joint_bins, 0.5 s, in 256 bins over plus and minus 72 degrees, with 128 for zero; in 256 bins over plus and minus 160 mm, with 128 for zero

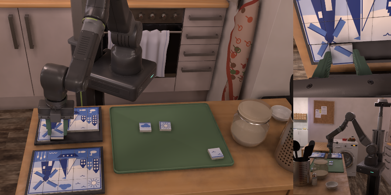R joints 80 45 81 -5 52 -19, 76 -547 36, -6 -4 -100, 84 53 -7, 41. Torso joints 490. Base. Camera 659 -1194 825, -30 74 -60, 91 41 6

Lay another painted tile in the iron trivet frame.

128 129 129 125 124 130 125 128 128 128 128
